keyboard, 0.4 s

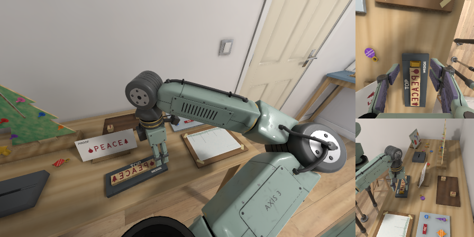R -72 365 261, 0 100 3, 45 3 -89, 68. Base. Camera 446, 0 63 78, 100 0 0

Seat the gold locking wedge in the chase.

> d62 r58 w35 i18 l2 z19
